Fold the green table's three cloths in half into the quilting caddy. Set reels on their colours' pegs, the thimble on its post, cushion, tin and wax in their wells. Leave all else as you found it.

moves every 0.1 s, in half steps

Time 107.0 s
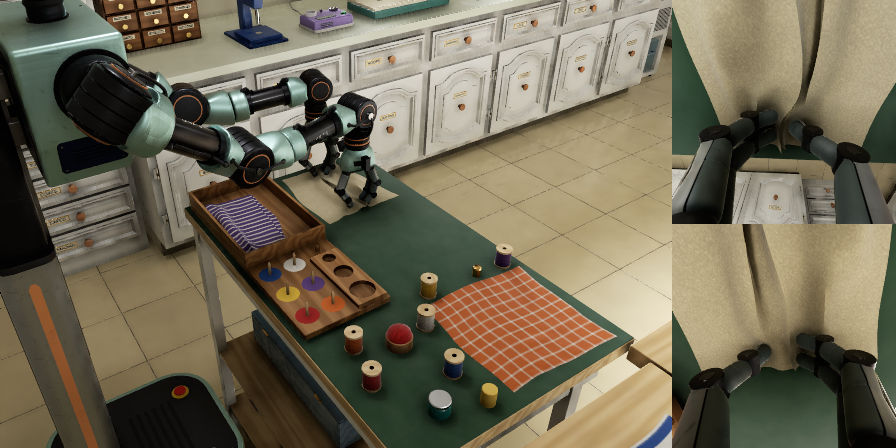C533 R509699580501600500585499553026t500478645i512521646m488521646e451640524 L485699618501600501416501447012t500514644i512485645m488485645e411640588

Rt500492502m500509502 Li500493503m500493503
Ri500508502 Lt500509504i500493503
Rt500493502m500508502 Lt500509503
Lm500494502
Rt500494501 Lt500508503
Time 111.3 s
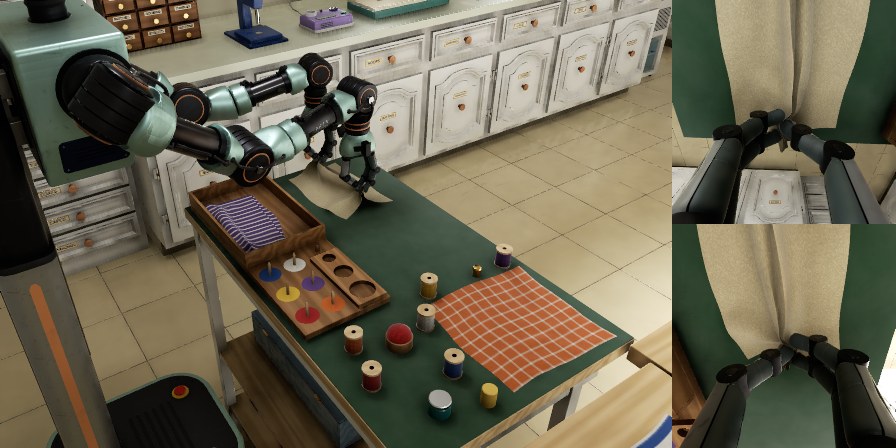C533 R509690580500600500585500553000t500501642i512514645m488514645e451639525 L485690618500600500415500447000t500504645i512493647m488491645e411639587

hold
hold
hold
R500492498 L498492498
R500486498 L500484500
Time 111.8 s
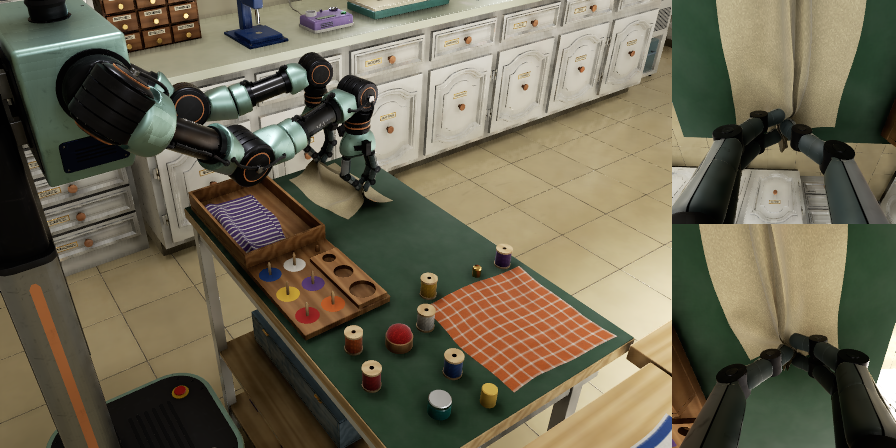C533 R509689580500600500585500553000t500501642i512514645m488514645e451639525 L485689618500600500416500447000t500504645i512493647m488491645e411639587

R500480500 L500480500
R498478500 L500478500
R500474500 L500474500
R500474500 L502472500
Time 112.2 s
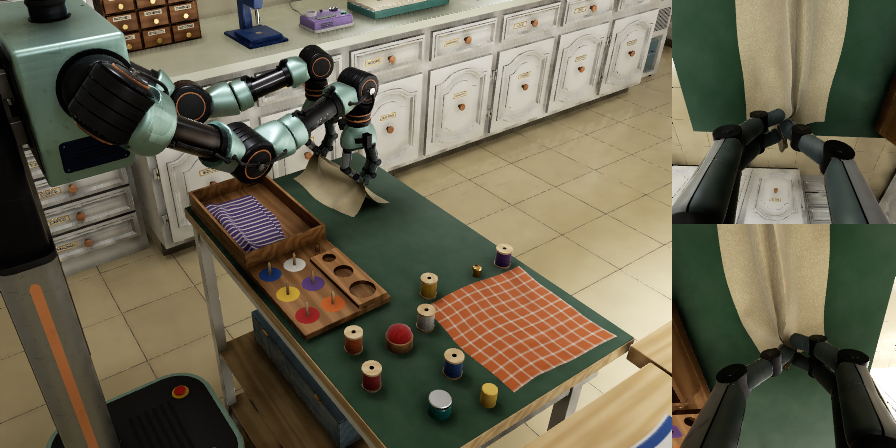C533 R510685580500600500585500553000t500501642i512514645m488514645e451638526 L485685618500600500415500447000t500504645i512493647m488491645e412638588

R500472500 L502472500
R500470500 L502472500
R502470500 L500470502
R500470498 L500470502
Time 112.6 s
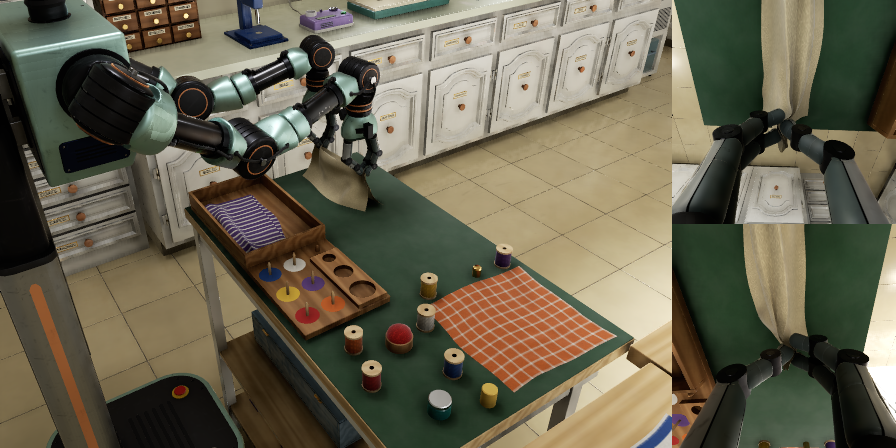C533 R510678580500600500585500553000t500501642i512514645m488514645e452636527 L486678618500600500415500447000t500504645i512493647m488491645e414635588

R500472498 L500472502
R500472500 L500472500
R502474500 L502474500
R500476500 L502476500
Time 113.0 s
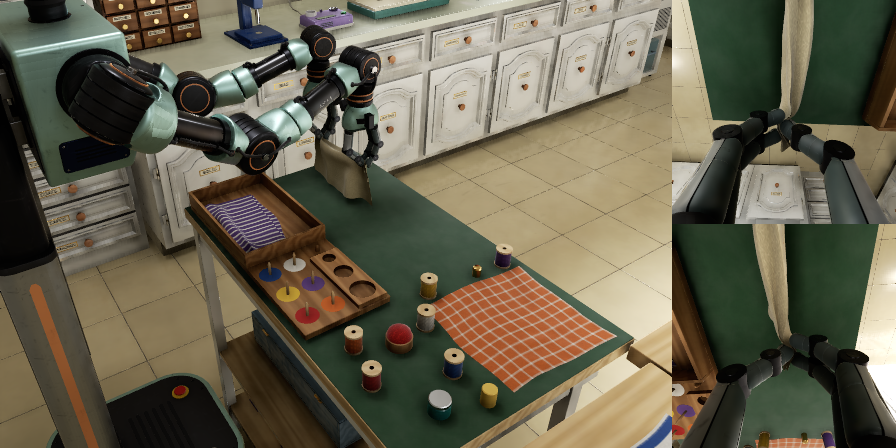C533 R511673581500600500585500553000t500501642i512514645m488514645e453634528 L487673619500600500415500447000t500504645i512493647m488491645e415633589

R500480498 L500480500
R500484500 L498484498
R500490498 L498490498
hold
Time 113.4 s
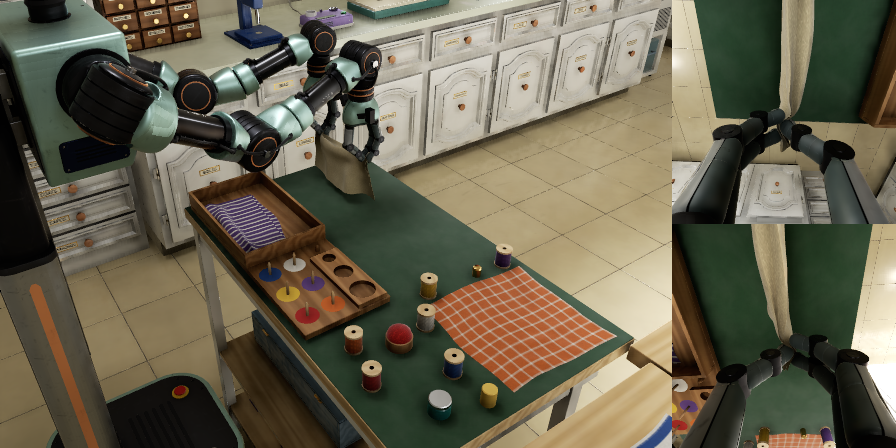C533 R511670581500600500585500553000t500501642i512514645m488514645e454633528 L487670619500600500415500447000t500504645i512493647m488491645e416632589

R498498498
hold
hold
hold
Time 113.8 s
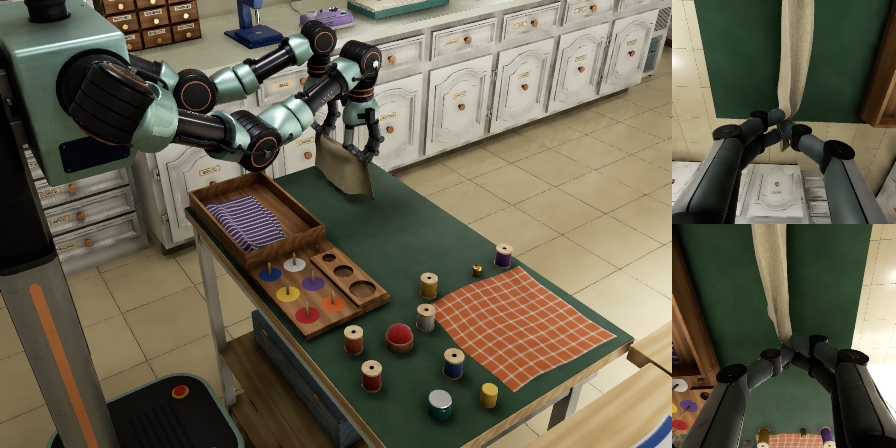C533 R511670581500600500585500553000t500501642i512514645m488514645e454633528 L487670619500600500415500447000t500504645i512493647m488491645e416632589

hold
hold
hold
hold
R498502498502500502500 L498502500498500496500
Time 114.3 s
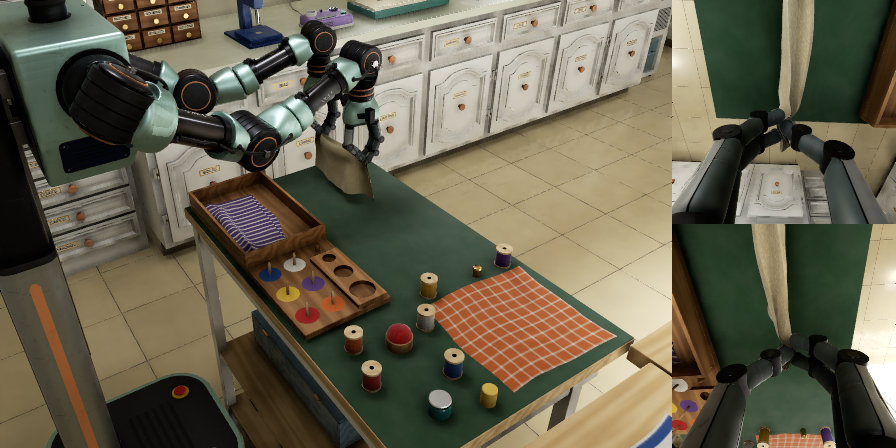C533 R511670581500600500585500553000t500501642i512514645m488514645e454633528 L487670619500600500415500447000t500504645i512493647m488491645e416632589

R500508498506500503500 L498508500495500495500
R500514498509500505500 L498512500493500495500
R502516498509500507500 L498516500491500493500
R502516498511500507500 L498516502489500493500
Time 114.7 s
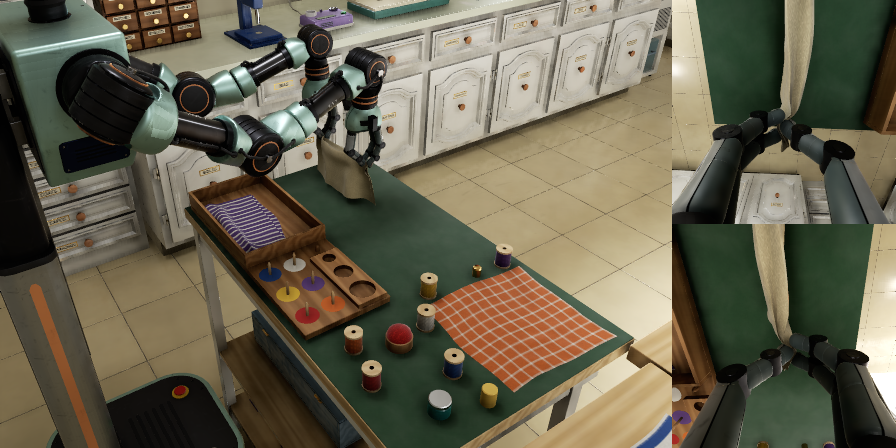C533 R512674581496600506585500553000t500501642i512514645m488514645e455634526 L487674619505600494416501446000t500504645i512493647m488491645e414634591

R502514498511500507500 L498516502489500493500
R500512500509500507500 L498512500491500493500
R500510498507500505500 L498510500493500495500
R498506498504500502500 L498506500496500496500
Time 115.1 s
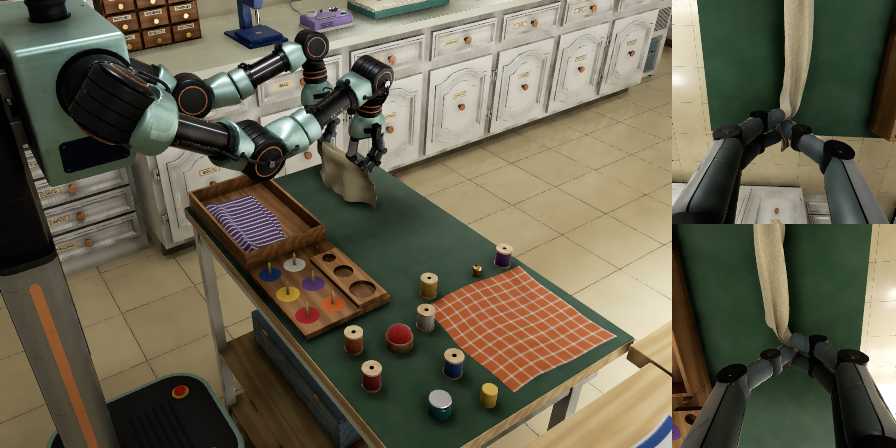C533 R512677581492599512585500553000t500501642i512514645m488514645e457636523 L488677620509599488416501446000t500504645i512493647m488491645e412636593

R498502498
hold
hold
hold
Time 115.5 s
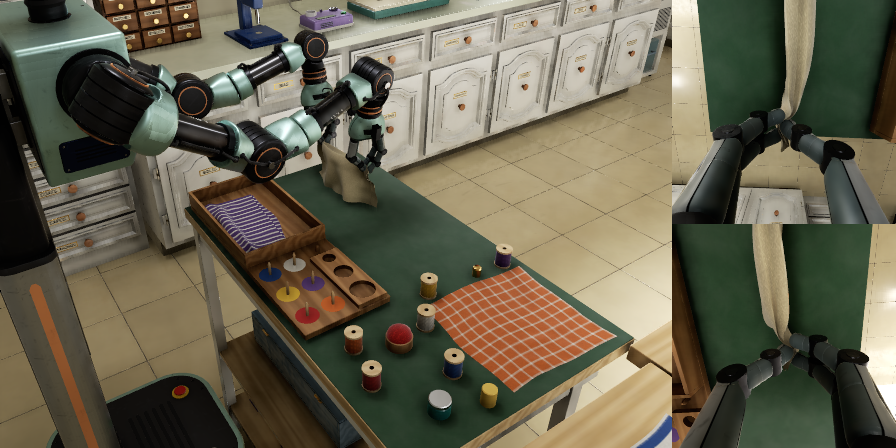C533 R512677581492599513585500553000t500501642i512514645m488514645e457636523 L488677620509599487416501446000t500504645i512493647m488491645e412636594

B497500500
B489499500
B476497500
B463495501
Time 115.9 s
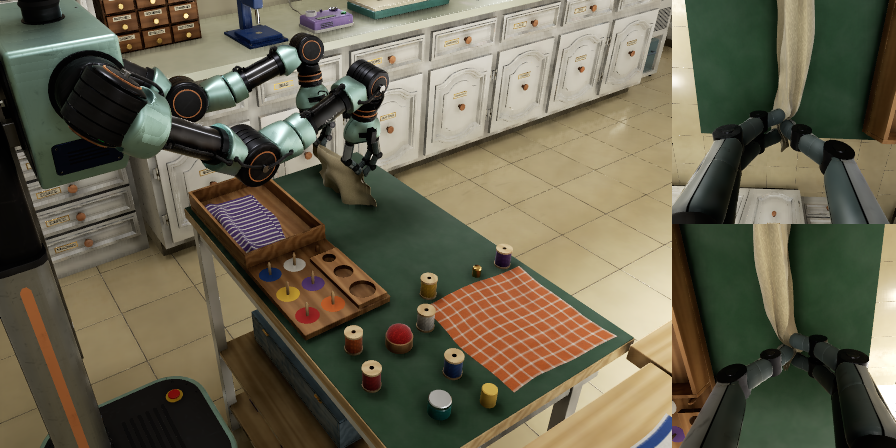C533 R507678577491599512585501553000t500501642i512514645m488514645e453636520 L483678616509599487416500446000t500504645i512493647m488491645e408636590

B452493501
B444492501
B441492501
B440492501
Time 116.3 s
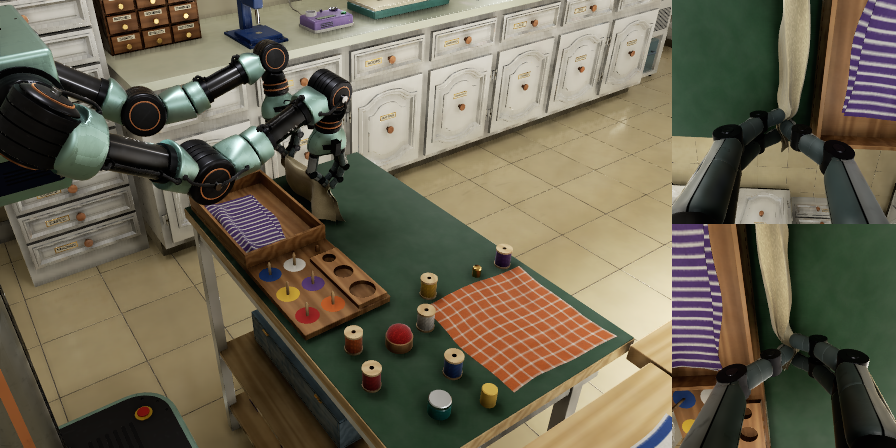C533 R487677561492599513584500554000t500501642i512514645m488514645e435636505 L463677599509599487416501446000t500504645i512493647m488491645e390636575

B441493500
B449494500
B457494501
B467495501
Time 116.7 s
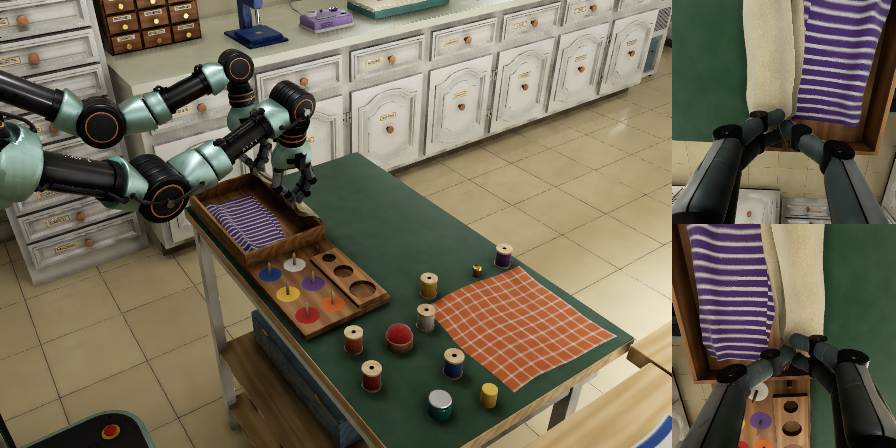C533 R470677547492599513584500554000t500501642i512514645m488514645e418636490 L446677585509599487416501446000t500504645i512493647m488491645e372636560

B480497500
hold
hold
hold
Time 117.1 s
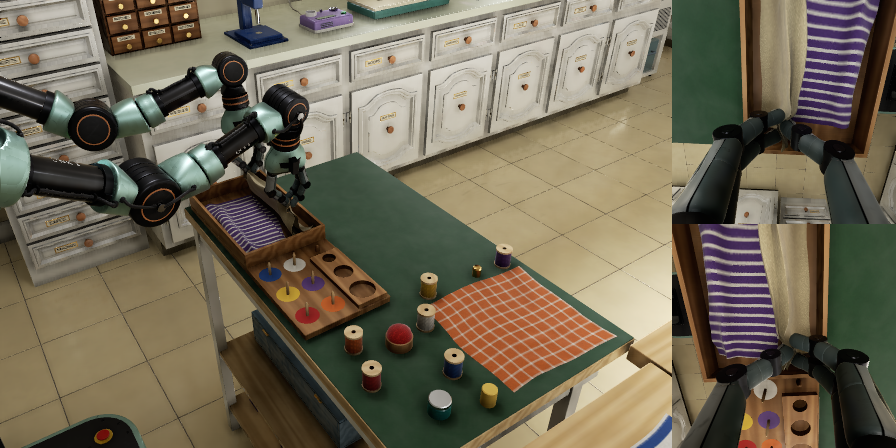C533 R469677545492599513584500554000t500501642i512514645m488514645e414636486 L444677583509599487416501446000t500504645i512493647m488491645e368636557

hold
hold
hold
hold
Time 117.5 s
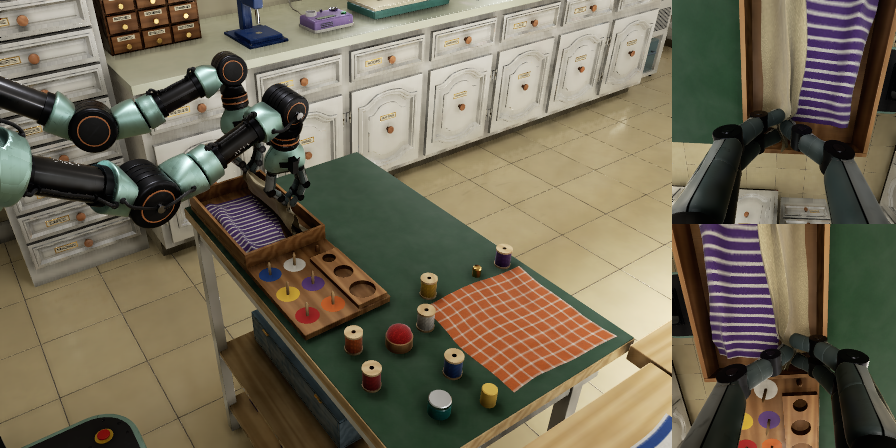C533 R468677544492599513584500554000t500501642i512514645m488514645e414636486 L444677583509599487416501446000t500504645i512493647m488491645e368636557

hold
hold
hold
hold
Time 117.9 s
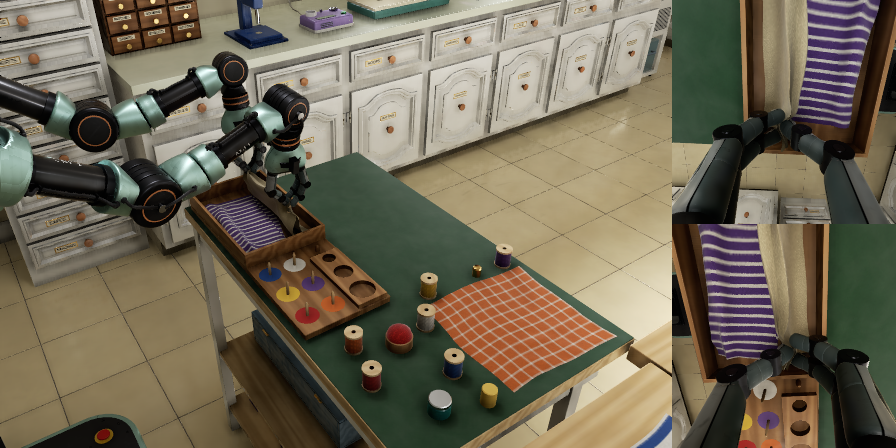C533 R468677545492599513584500554000t500501642i512514645m488514645e414636486 L444677583509599487416501446000t500504645i512493647m488491645e368636557

hold
hold
hold
hold
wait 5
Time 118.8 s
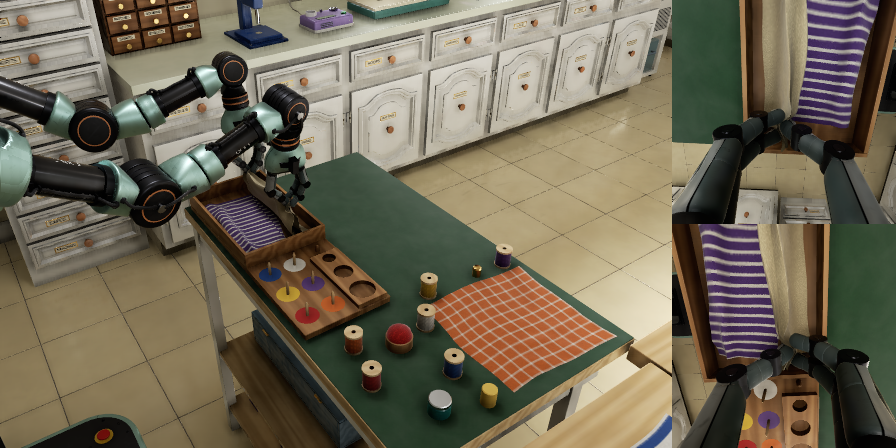C533 R468677545492599513584500554000t500501642i512514645m488514645e414636486 L444677583509599487416501446000t500504645i512493647m488491645e368636557

R502496502 L502496502
R509494505 L506494503
R513492507 L511492507
R515492506 L513492509
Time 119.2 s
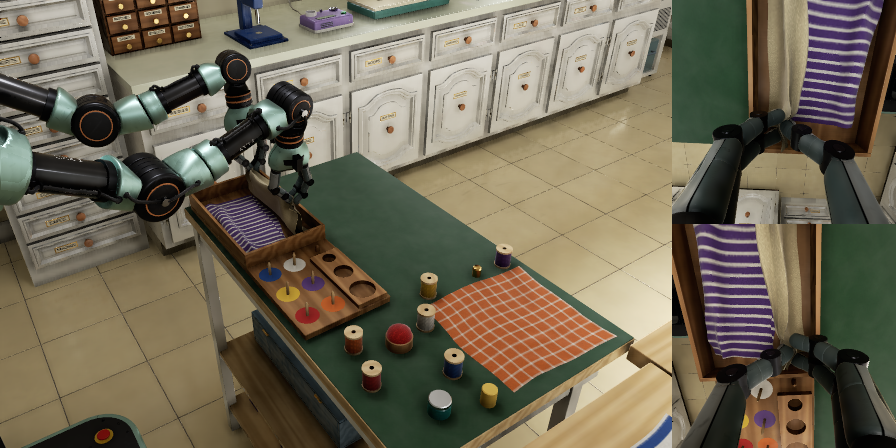C533 R471676546492599513584500554000t500501642i512514645m488514645e416633487 L446676584509599487416501446000t500504645i512493647m488491645e369634558

R515490506 L515492508
R515490508 L515492508500502500500
R513492507502500500500 L511492507
R511494505 L507494505500500500500
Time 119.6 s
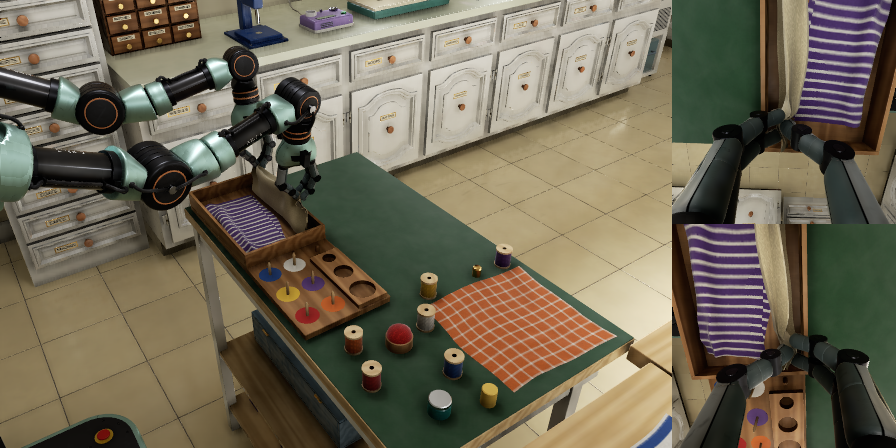C533 R474675548491599513584500554000t500501642i512514645m488514645e419628488 L450675586509599487415500447000t500504645i512493647m488491645e372628561

R504500500 L500500502
R496506496 L496506496
R491510495 L491510495
R489510495 L491510495
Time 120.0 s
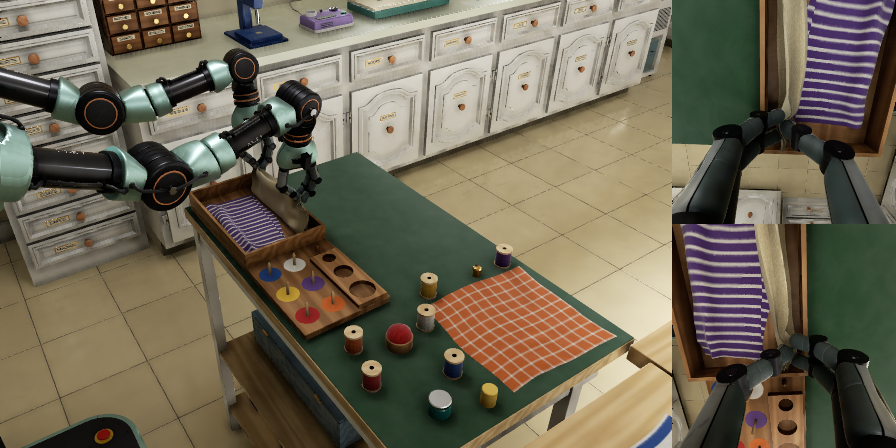C533 R474677548492599513584500554000t500501642i512514645m488514645e419628488 L449677586508599487416500446000t500504645i512493647m488491645e372628561

R489512493 L489512493
R489514491 L489512491
R487514491 L487514491
R485512490 L485514492
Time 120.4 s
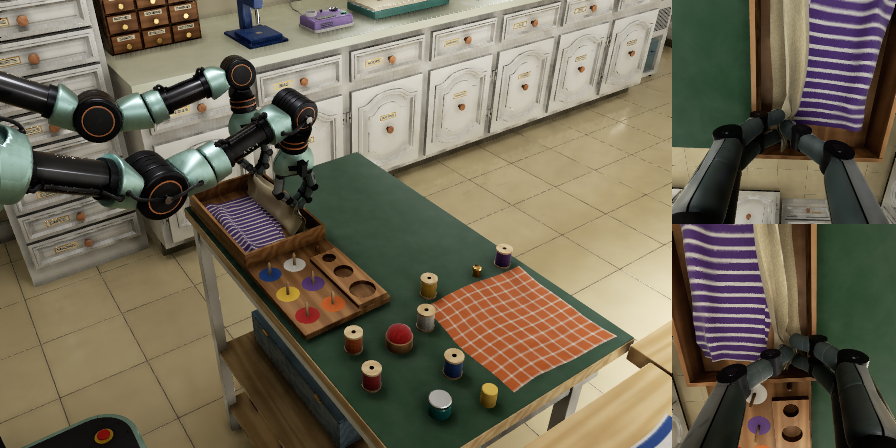C533 R472680546492599513584500554000t500501642i512514645m488514645e417632487 L447680585509599487416500446000t500504645i512493647m488491645e370632559

R483512490 L483512490
R482512488 L482512488
R480514488 L480514488
R480514488 L480512488
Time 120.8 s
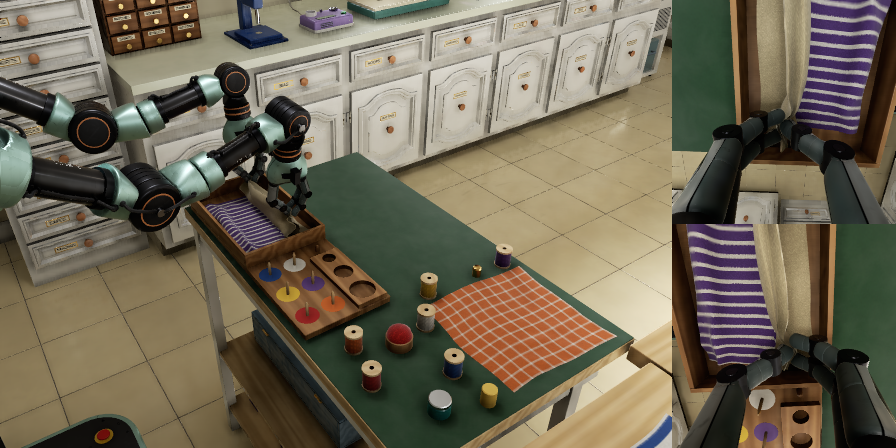C533 R468684544492599514584500554000t500501642i512514645m488514645e413637485 L443684583509599487416500446000t500504645i512493647m488491645e367637557

R480512488 L480512486
R480510488 L480512486
R480512486 L480512488
R480512488 L480512488
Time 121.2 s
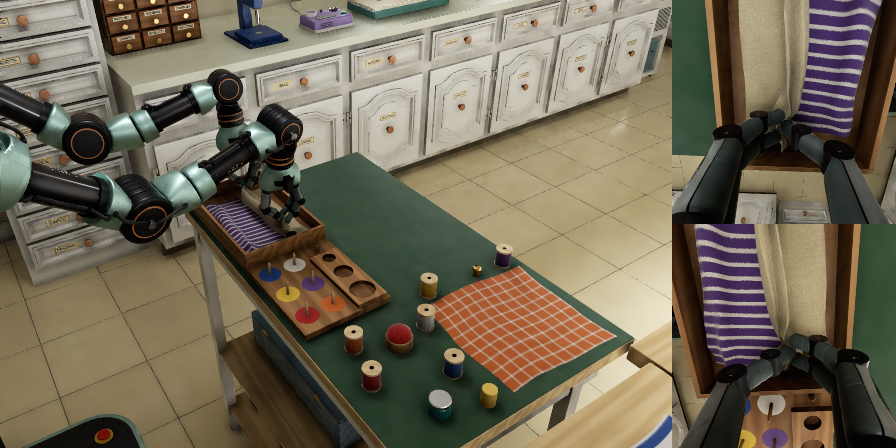C533 R464687542492599513584500554000t500501642i512514645m488514645e409642484 L440687580509599487416500446000t500504645i512493647m488491645e364642554

R480512488 L480512488
R482510488 L482510488
R482510488 L482510488
R482510488 L480510488
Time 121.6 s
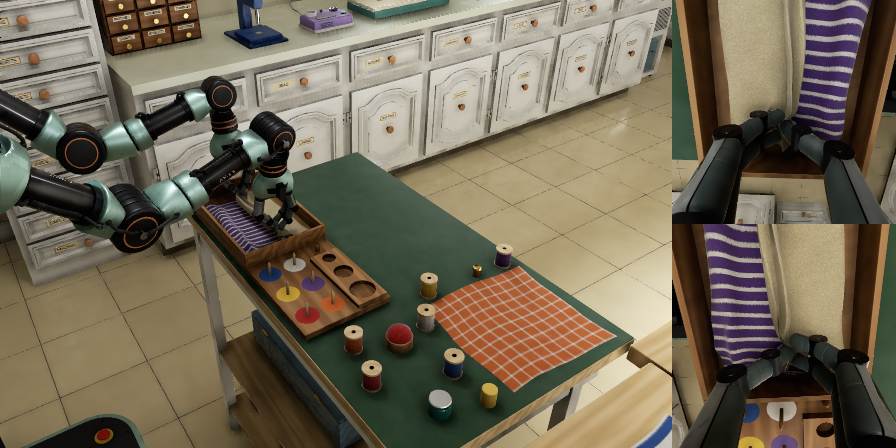C533 R461689540492599514584500554000t500501642i512514645m488514645e405646482 L436689578509599487416500446000t500504645i512493647m488491645e361646551

R482508488 L483508490
R483506490 L483508490
R485506490 L485506490
R487506491 L487504491
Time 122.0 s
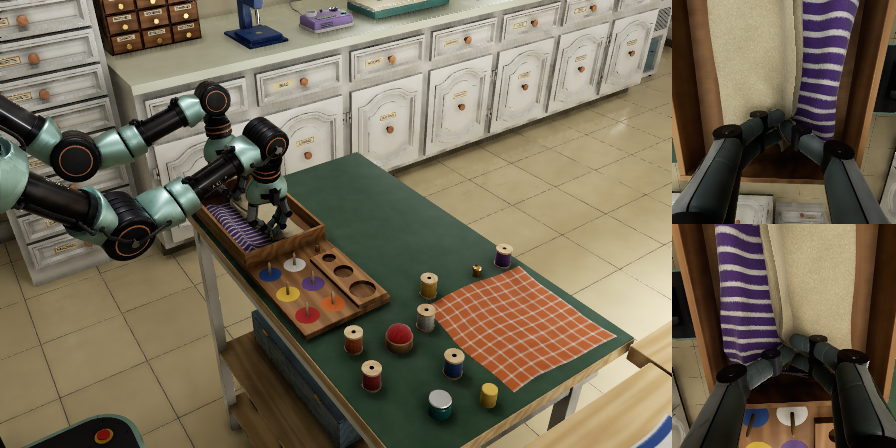C533 R458691537492599513584500554000t500501642i512514645m488514645e402649481 L433691576509599487416500446000t500504645i512493647m488491645e358649548

R489504493 L491502493
R491502495 L493502495
L496500496
hold
hold
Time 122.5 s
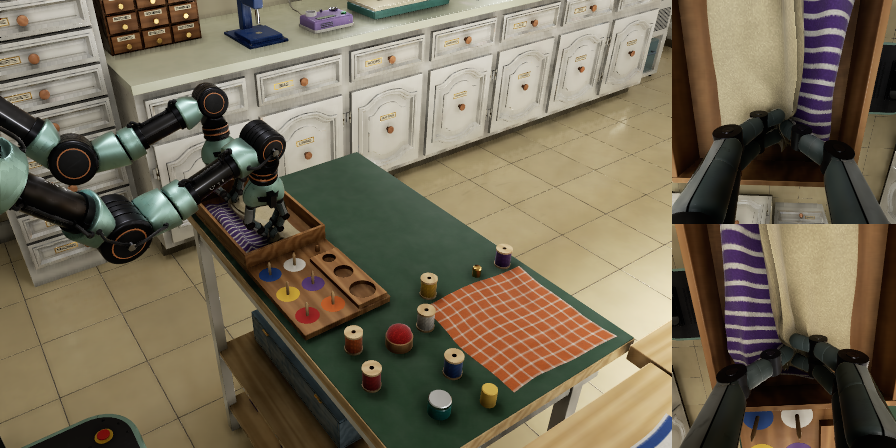C533 R457692537492599513584500554000t500501642i512514645m488514645e400651480 L432692575509599487416500446000t500504645i512493647m488491645e357650547

R496498498t500516490 L496498498498500500500t500477486i500522489m500515493
R496498496502502502500t500507495i500492497m500490496 L496498496498500498500t500487491i500513493m500508496
R493498495504502504500t500489501i500502500m500501499 L494498497496500496500t500506498i500496498m500495500
R493498495504500504500t500478503i500509502m500509501 L492498497496500496500t500519500i500485499m500486501
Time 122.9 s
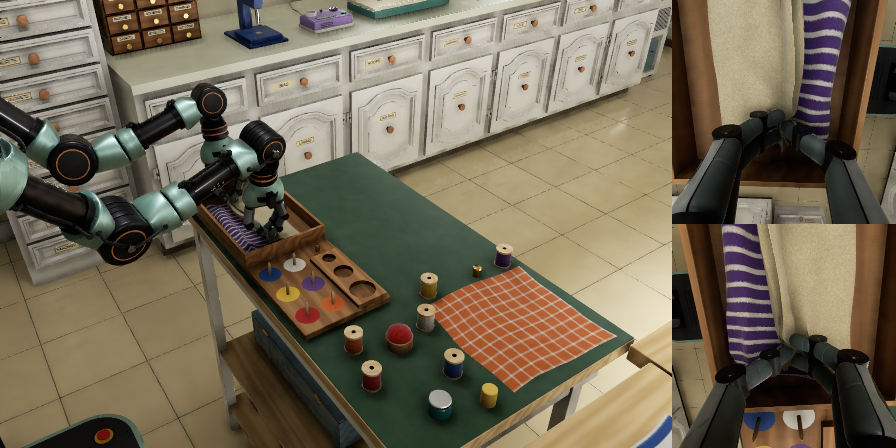C533 R456692536491598515585500553000t500499642i512513645m488513645e400651480 L431692575510598485416500446000t500506644i512493646m488491645e357651547

R493498495504500504500t500475503i500511502m500511502 L492496497496500496500t500521501i500482500m500484502
R493498493506500503500 L491498495494500497500
R493496493506500503500 L491498495494500497500t500506501i500493501m500495501
R493496495504500504500t500498500 L492496497496500496500
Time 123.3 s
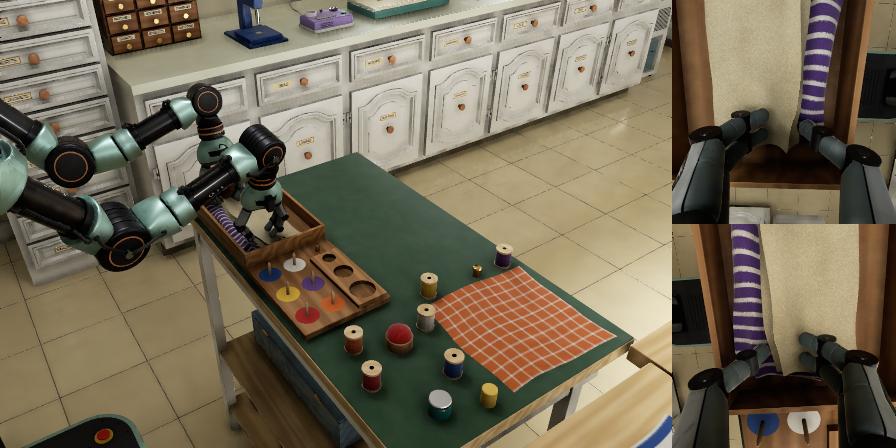C533 R455692535488597519585500553031t500475645i512524647m488524647e400653478 L430692574512597481416500446032t500525645i512476646m488476647e354652548

R493498495504500504500 L494496497496500496500
R493498495504500504500 L494498497496500498500
R494498497504500504500 L494498497496500498500
R496498496504500502500 L496498496496500498500
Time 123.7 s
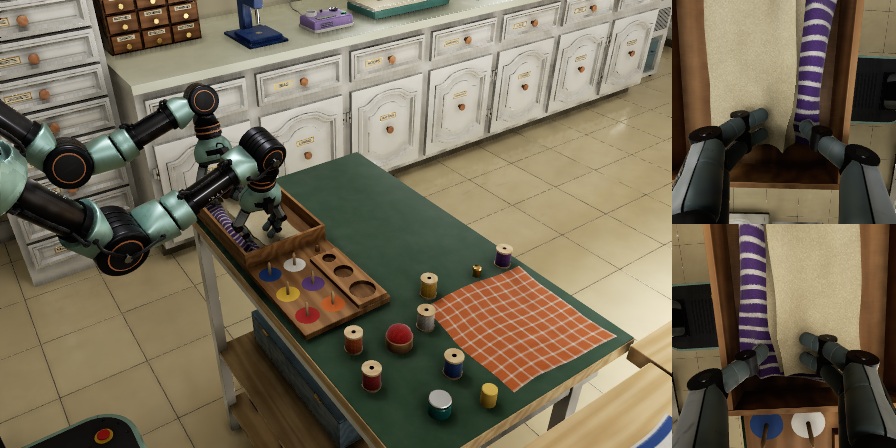C533 R454692535485596522585500553032t500475645i512524647m488524647e400654476 L429691574514597478416500446032t500525646i512475647m488476647e353653548

hold
R498498498 L498498498
hold
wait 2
R500490498t500492500i500508500m500508500 L498490500t500508500i500493500m500492500
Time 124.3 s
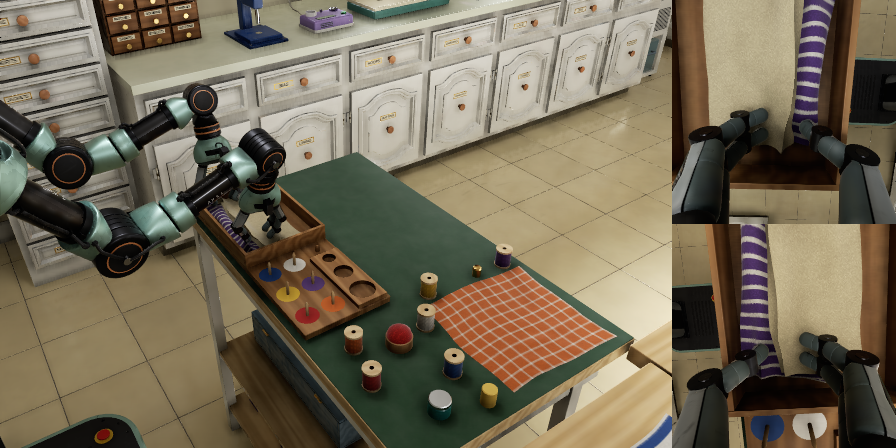C533 R453692535485596523585500553032t500475645i512524647m488524647e399654475 L429692573514596477416499446032t500525646i512475647m488476647e353654549

R500482498t500488500i500511500m500511500 L498484500t500512500i500489500m500489500
R502478500498500498500i500510500 L500478502502500500500
R504476502 L502476502502500502500
R506474501496500498500t500498500 L506474503504500502500
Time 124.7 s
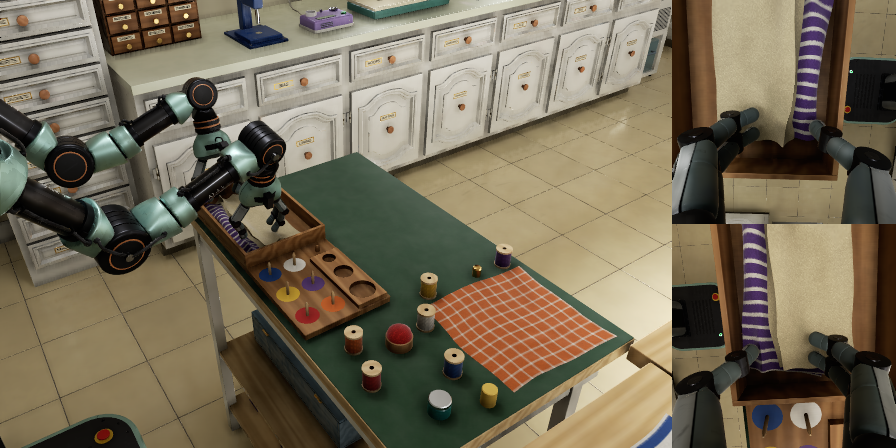C533 R454687535486596522585500553053t500464645i512534647m488534647e400653477 L429688574514597478416500446053t500536646i512465647m488466647e354653549

R508476501496500496500 L509474505504500502500
R511474505496500496500 L511474507504500504500
R515474506494500497500 L513474509506500503500
R517474508493500495500 L517474510508500503500
